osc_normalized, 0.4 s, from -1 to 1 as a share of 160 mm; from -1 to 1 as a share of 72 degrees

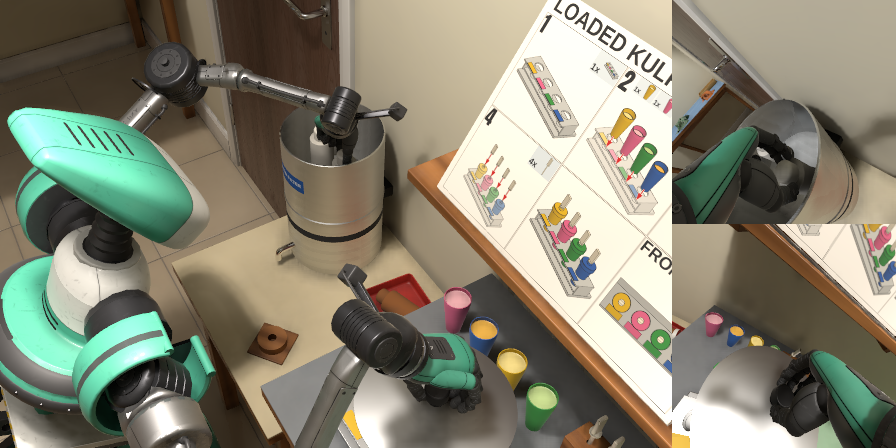R 456 -461 1024, 0 0 -100, 99 -16 0, 25, tips 15 26 124, 21 66 125, 4 66 125, -12 61 122, -28 63 109. L 636 129 895, -1 -1 -100, -39 -92 1, 31, tips 15 -23 124, 24 -70 126, 7 -70 126, -10 -40 65, -21 -39 59. Base. Camera 113 -866 1887, 31 61 -73, 88 -47 -2

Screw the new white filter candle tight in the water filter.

[0.000, 0.000, 0.000, 0.000, 0.000, 0.000, 0.79, 0.000, 0.000, 0.000, 0.000, 0.000, 0.000, 0.000, 0.000, 0.000, 0.000, 0.000, 0.000, 0.000, 0.000, 0.000, -0.007, -0.003, 0.009, 0.001, -0.004, 0.261, 0.34, 0.000, 0.000, 0.000, 0.000, 0.000, 0.000, 0.000, 0.000, 0.000, 0.000, 0.000, 0.000, 0.000, 0.000, 0.000, 0.000, 0.000, 0.000]
